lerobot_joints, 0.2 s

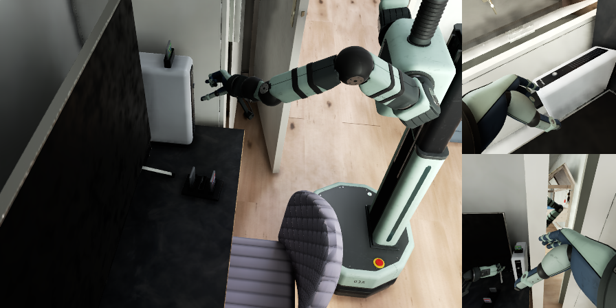R joints 167 44 86 110 76 -14 29, 405 -114 669, 45 66 -60, 88 -44 18, 81, tips 13 -10 103, 18 89 104, 3 90 105, -11 90 102. L joints 134 18 9 89 -31 0 -114, 673 132 347, 87 -1 -49, 2 100 1, 49, tips 13 2 104, 13 -81 106, 5 -36 62, -8 -34 55. Torso joints 722. Camera 518 1191 1234, 4 -67 -74, -99 -10 3
{"right_j1.pos": 167.2, "right_j2.pos": 44.0, "right_j3.pos": 86.0, "right_j4.pos": 109.7, "right_j5.pos": 76.0, "right_j6.pos": -13.8, "right_j7.pos": 28.7, "right_grip.pos": 100, "right_thumb_x.pos": 12.5, "right_thumb_y.pos": -10.3, "right_thumb_z.pos": 103.3, "right_index_x.pos": 17.8, "right_index_y.pos": 89.0, "right_index_z.pos": 104.3, "right_middle_x.pos": 3.3, "right_middle_y.pos": 89.6, "right_middle_z.pos": 105.3, "right_ring_x.pos": -10.6, "right_ring_y.pos": 89.9, "right_ring_z.pos": 102.2, "left_j1.pos": 134.3, "left_j2.pos": 17.8, "left_j3.pos": 9.4, "left_j4.pos": 88.8, "left_j5.pos": -31.0, "left_j6.pos": -0.1, "left_j7.pos": -114.5, "left_grip.pos": 60, "left_thumb_x.pos": 12.9, "left_thumb_y.pos": 2.4, "left_thumb_z.pos": 104.5, "left_index_x.pos": 12.6, "left_index_y.pos": -81.4, "left_index_z.pos": 105.5, "left_middle_x.pos": 5.2, "left_middle_y.pos": -36.2, "left_middle_z.pos": 62.1, "left_ring_x.pos": -8.3, "left_ring_y.pos": -33.9, "left_ring_z.pos": 55.4, "t1.pos": 722.2}

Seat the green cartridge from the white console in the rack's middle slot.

{"right_j1.pos": 167.2, "right_j2.pos": 44.0, "right_j3.pos": 86.0, "right_j4.pos": 109.7, "right_j5.pos": 76.0, "right_j6.pos": -13.8, "right_j7.pos": 28.7, "right_grip.pos": 100, "right_thumb_x.pos": 12.5, "right_thumb_y.pos": -10.3, "right_thumb_z.pos": 103.3, "right_index_x.pos": 17.8, "right_index_y.pos": 89.0, "right_index_z.pos": 104.3, "right_middle_x.pos": 3.3, "right_middle_y.pos": 89.6, "right_middle_z.pos": 105.3, "right_ring_x.pos": -10.6, "right_ring_y.pos": 89.9, "right_ring_z.pos": 102.2, "left_j1.pos": 140.5, "left_j2.pos": 14.7, "left_j3.pos": 11.1, "left_j4.pos": 90.8, "left_j5.pos": -27.5, "left_j6.pos": 0.4, "left_j7.pos": -110.0, "left_grip.pos": 61, "left_thumb_x.pos": 12.9, "left_thumb_y.pos": 2.9, "left_thumb_z.pos": 104.5, "left_index_x.pos": 12.7, "left_index_y.pos": -81.3, "left_index_z.pos": 105.5, "left_middle_x.pos": 5.2, "left_middle_y.pos": -36.3, "left_middle_z.pos": 62.2, "left_ring_x.pos": -8.2, "left_ring_y.pos": -33.9, "left_ring_z.pos": 55.5, "t1.pos": 722.2}
